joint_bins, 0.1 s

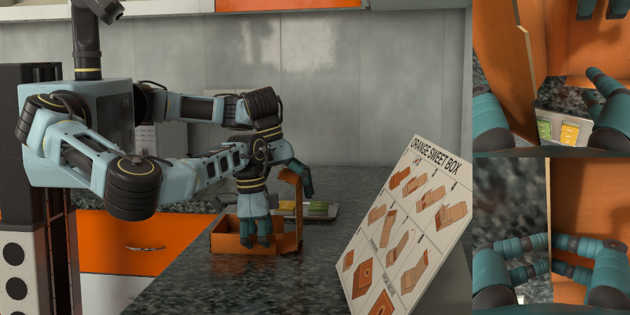R joints 65 31 -74 103 64 -94 -26, 466 -84 867, 11 1 -99, -5 100 0, 0, tips 19 -7 107, 19 5 107, -19 5 107, -19 -6 107. L joints 81 25 -77 99 68 -95 71, 505 50 958, 26 0 -97, -97 0 -26, 86, tips 19 51 131, 19 -51 131, -19 -52 131, -19 52 131. Torso joints 669. Base. Camera 723 -1338 1283, -23 96 -16, 97 23 -2

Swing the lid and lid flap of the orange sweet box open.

128 128 128 128 128 128 128 0 128 128 128 128 128 128 128 128 128 128 128 128 134 123 129 112 129 130 118 194 128 128 128 128 128 128 128 128 128 128 128 128 129 128 128 128
